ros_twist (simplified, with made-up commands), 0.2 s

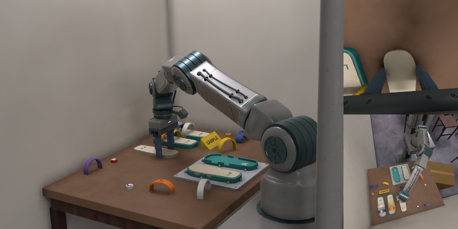R 659 -343 14, 0 0 -100, 0 100 0, 60. Base. Camera -406 1165 665, 54 -79 -27, -83 -55 -5

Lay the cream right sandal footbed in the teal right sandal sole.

twist: {linear: {x: -0.003, y: -0.001, z: 0.030}, angular: {x: 0.00, y: 0.00, z: -0.02}}
gripper: {position: 0.050}
cmd_vel: {linear: {x: 0.000, y: 0.000}, angular: {z: 0.00}}
